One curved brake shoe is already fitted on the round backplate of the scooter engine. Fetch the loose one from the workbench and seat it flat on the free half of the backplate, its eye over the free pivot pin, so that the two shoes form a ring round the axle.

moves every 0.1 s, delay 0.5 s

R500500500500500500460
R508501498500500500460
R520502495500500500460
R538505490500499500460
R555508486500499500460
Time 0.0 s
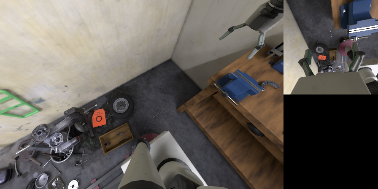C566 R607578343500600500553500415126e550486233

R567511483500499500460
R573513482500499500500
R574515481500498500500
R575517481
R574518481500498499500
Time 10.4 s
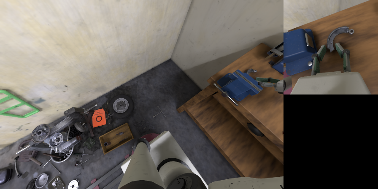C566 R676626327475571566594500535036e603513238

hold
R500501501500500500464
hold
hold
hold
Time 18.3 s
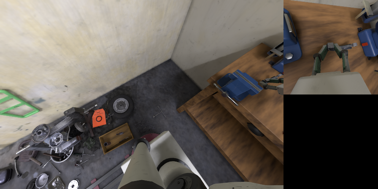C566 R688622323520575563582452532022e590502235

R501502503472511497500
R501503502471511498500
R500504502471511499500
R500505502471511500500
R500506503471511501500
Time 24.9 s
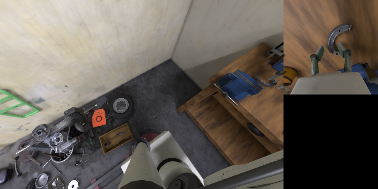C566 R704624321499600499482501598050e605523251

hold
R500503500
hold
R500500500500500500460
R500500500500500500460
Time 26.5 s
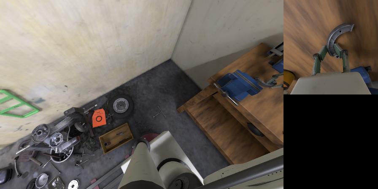C566 R704628321499600499482501598024e607525252

R492448501500507500500
R485444502500512499500
R478445503500517499500
R469450504500520500500
R461456504500521500500
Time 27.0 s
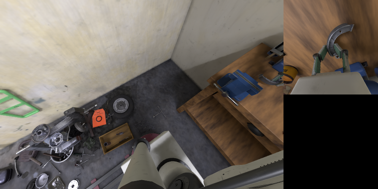C566 R703618321499600499483501599024e604522250

R454463505500520500500
R448470506500520500500
R445477506500521500500
R444482507500520501500
R451487506500517501500
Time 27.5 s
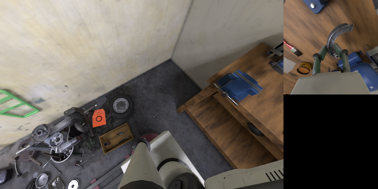C566 R694596323500600499507501600024e594510247

R462491505500513501500
R477495502500509501500
R489497501
hold
hold
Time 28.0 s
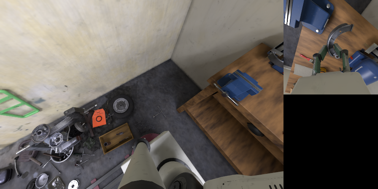C566 R672586326500600499535501594024e579498242

hold
hold
B499500502
B496500506
B492500513
B487500520
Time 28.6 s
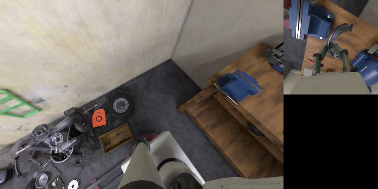C566 R666584326499600499542501591024e576496241

B482500527
B478501533
B473502540
B468503546
B463504551
B459506556
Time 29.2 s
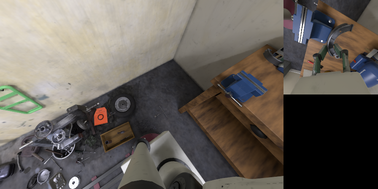C566 R666585326499600499542501591024e574496241

B455509562
B451512566
B447516570
R500499500501500500500 B444520574
B441524577
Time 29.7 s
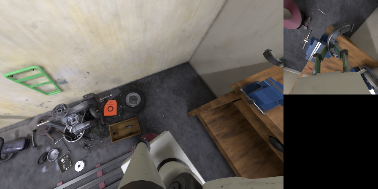C566 R666585326500600499542501591024e572496241

B440529579
B440534581
R499500500 B441538583
B443543584
B445546584
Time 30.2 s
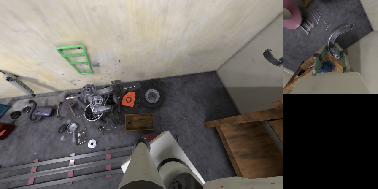C566 R666585327500600499542501591024e571496242

B448549584
B453552583
B457553581
B462553579
B468553577
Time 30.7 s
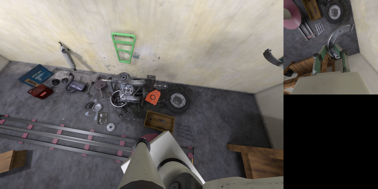C566 R666585326500600499542501591024e570496243

B473552574
B477549570
B481546566
B486542561
B490539556
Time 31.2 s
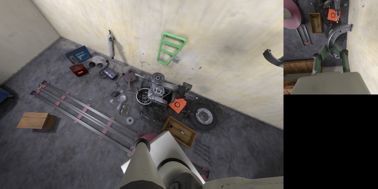C566 R666584326500600499542501591024e572496244

B492534551
B494530546
B496526540
B497521533
B499516526
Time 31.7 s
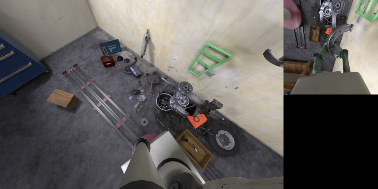C566 R666584326500600499542501591024e573496243

B500512520
B500508513
B500504506
hold
hold
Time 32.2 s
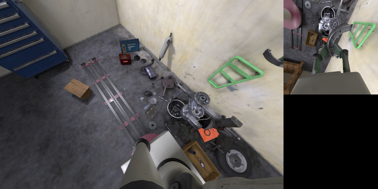C566 R666584326500600499542501591024e576496240

hold
hold
R500501500
R500506500e500507500
R500515500e500515500
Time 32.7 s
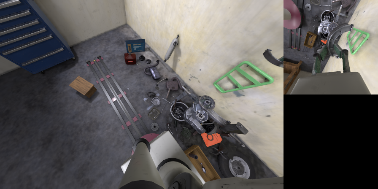C566 R666584326500600500542501591024e576496240

R500524500e500523500
R500528500e500526500
R500528500e500527500
R500523500e499526499
R500515500e499519499
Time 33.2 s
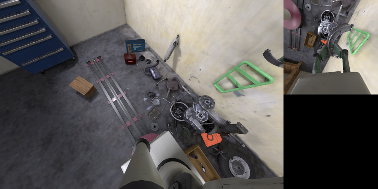C566 R666585326500600500542500591024e576496240

hold
hold
hold
R500513501500501500500
R500528501500503500500
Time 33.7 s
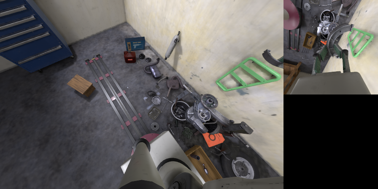C566 R666585326500600500542501591024e576496240

R501549502500505500500
R501564503500507500500
R501574504500508500500
R501577504500509500500
R501578503500509500500
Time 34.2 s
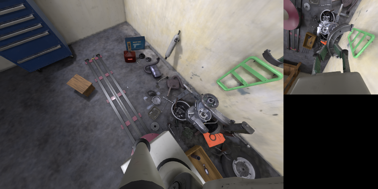C566 R666588327500600500543500590024e576497241

R502578503500509501500
R502578503500508501500
R502578503500508500500
R501578503500509500500
R501578504500509500500
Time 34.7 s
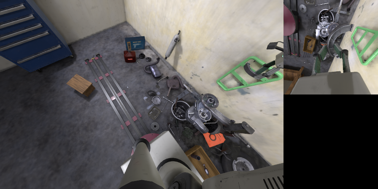C566 R666618328500600500553500585024e584504249

R501578504500509500500
R501578504500508500500
R501578503500508500500
R501578503500508500500
R501578502500507500500
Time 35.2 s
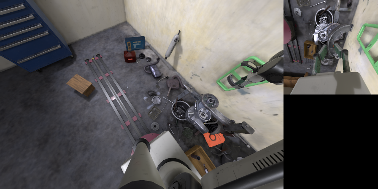C566 R667651329499600500564501577024e595519259

R500577502500506500500
R500569501
R500560500
R500546500
R500534500
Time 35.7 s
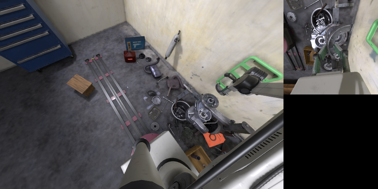C566 R667685331500600500572501569024e605541269

R500520500
hold
hold
hold
hold
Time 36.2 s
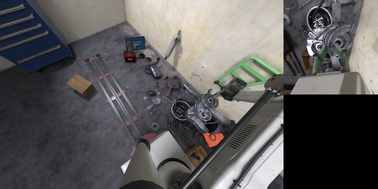C566 R667709331499600500575501567024e610560275

R501507492
R502515483
R503524476
R503528474501499501500
R503528480
R502525488
